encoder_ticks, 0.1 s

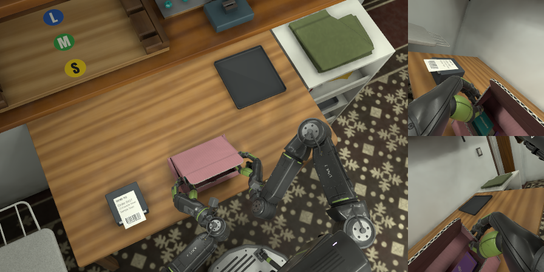R joints 95 28 -128 132 -155 116 33, 463 -183 110, 88 15 -46, 16 -99 0, 8, tips 17 36 124, 25 61 126, 6 57 125, -10 43 56, -22 42 51. L joints 53 25 -80 117 -10 -90 153, 521 14 105, 68 -57 -47, -64 -77 0, 8, tips 16 -35 124, 24 -61 126, 6 -56 125, -10 -43 56, -22 -42 51. Torso joints 386. Base. Camera 241 292 1526, 24 -29 -93, -66 -75 6
3126,2368,591,3547,281,3366,2426,8,17,36,124,25,61,126,6,57,125,-10,43,56,-22,42,51,2656,2338,1143,3381,1935,1021,3788,8,16,-35,124,24,-61,126,6,-56,125,-10,-43,56,-22,-42,51,386,0,0,2048

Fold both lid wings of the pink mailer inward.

3126,2369,589,3546,280,3360,2422,23,16,29,124,25,68,125,6,65,125,-10,42,61,-22,41,55,2657,2338,1142,3381,1940,1025,3783,24,15,-28,124,23,-67,125,6,-68,125,-10,-41,61,-22,-41,55,386,0,0,2048
